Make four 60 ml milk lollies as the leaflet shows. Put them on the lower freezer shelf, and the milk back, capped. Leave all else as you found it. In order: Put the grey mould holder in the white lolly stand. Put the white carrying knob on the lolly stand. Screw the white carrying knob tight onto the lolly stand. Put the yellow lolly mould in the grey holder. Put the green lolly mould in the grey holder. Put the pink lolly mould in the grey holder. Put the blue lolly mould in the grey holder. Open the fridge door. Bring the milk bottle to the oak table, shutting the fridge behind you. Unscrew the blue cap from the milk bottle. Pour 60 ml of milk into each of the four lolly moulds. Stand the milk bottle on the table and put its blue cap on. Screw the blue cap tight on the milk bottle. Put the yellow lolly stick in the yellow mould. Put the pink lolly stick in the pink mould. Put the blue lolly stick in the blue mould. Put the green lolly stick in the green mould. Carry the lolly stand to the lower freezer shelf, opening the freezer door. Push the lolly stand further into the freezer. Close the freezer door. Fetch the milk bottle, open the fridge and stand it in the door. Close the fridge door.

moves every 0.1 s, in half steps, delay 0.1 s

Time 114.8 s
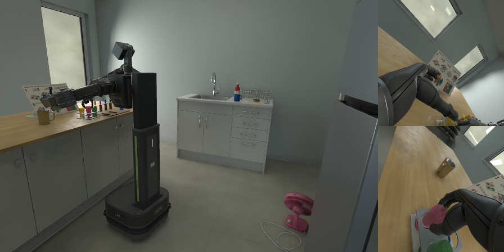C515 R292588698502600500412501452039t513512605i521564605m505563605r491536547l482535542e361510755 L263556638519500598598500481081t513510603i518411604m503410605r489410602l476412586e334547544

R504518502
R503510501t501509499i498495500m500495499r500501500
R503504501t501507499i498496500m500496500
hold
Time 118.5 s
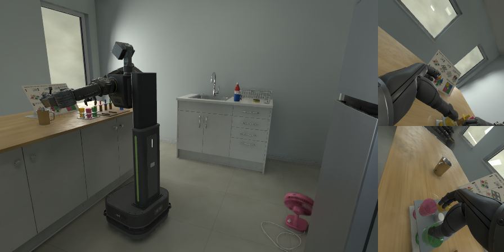C515 R296583708501600500412501452054t512506605i520573605m506573606r491534555l482533550e370508762 L263556638519500598598500481081t513510603i518411604m503410605r489410602l476412586e334547544

R551498617e591528560
R551500617e592534555
R551500617e590536547
R551500617e587538539
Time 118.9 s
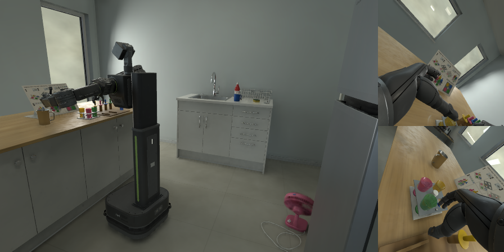C515 R305582729501600500412501452054t512506605i520573605m506573606r491534555l482533550e386512774 L263556638519500598598500481081t513510603i518411604m503410605r489410602l476412586e334547544

R551498617e584536531
R553500618e583536525
R551500620e574536519
R550498618500498500500i500501500e568532513
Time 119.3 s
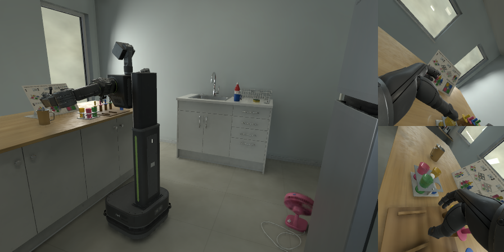C515 R313582749501600500412501452054t512506605i520573605m506573606r491534555l482533550e402519780 L263556638519500598598500481081t513510603i518411604m503410605r489410602l476412586e334547544

R550498618
R551498617
R551500617
R550500615t500499500m500501500
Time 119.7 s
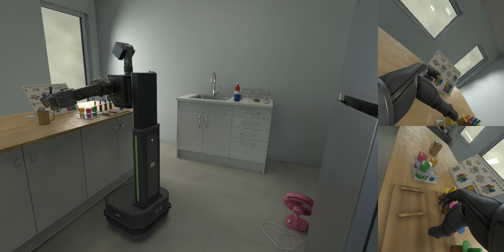C515 R321582770500600499413500451055t512506605i520573605m506573606r491534555l482533550e413525782 L263556638519500598598500481081t513510603i518411604m503410605r489410602l476412586e334547544

R548498612e522510500
R540498595
R532498572
R521498544
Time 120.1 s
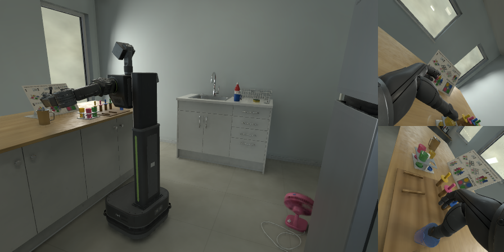C515 R330582790500600499413500451056t512505605i520573605m506574606r491534555l482533550e418527782 L263555639519500598598500481081t513510603i518411604m503410605r489410602l476412586e334547544

R511498521
hold
hold
hold
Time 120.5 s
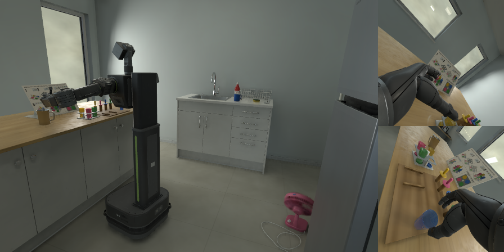C515 R332582796501600500413500451056t512505605i520573605m506574606r491534555l482533550e419528782 L263556638519500598598500481081t513510603i518411604m503410605r489410602l476412586e334547544

hold
hold
R501500497
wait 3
R501506497
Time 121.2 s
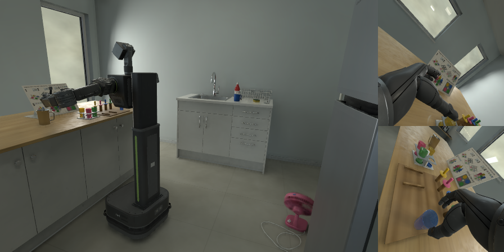C515 R332582796501600500413501451056t512505605i520573605m506574606r491534555l482533550e419528782 L263556639519500598598500481081t513510603i518411604m503410605r489410602l476412586e334547544

R501516497501500502500
R501532497
R503542498t500502500i500497500m500497500
R503544498t500504500i500495500m500495500
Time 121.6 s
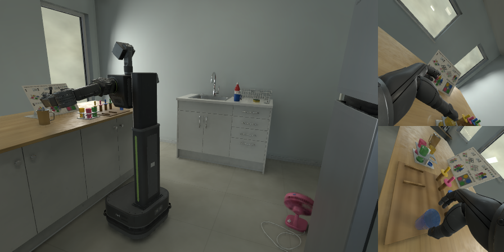C515 R332586796500600500413500451056t512505605i520573605m506574606r491534555l482533550e419529782 L263556638519500598598500481081t513510603i518411604m503410605r489410602l476412586e334547544

R502538499t500504500i500495500m500495500
R502526499t500504500i500495500m500495500
Rt500504500i500495500m500494500
Rt500504500i500495500m500494500
